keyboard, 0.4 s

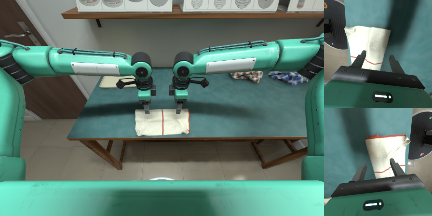R 75 419 368, 0 100 0, 2 0 -100, 71. L -69 420 365, 1 100 1, -2 0 100, 70. Base. Head 0 50. Camera 1285, 0 77 64, 100 0 0

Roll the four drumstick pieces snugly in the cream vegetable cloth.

R> a1 f14 z17 L> f14 s1 z18
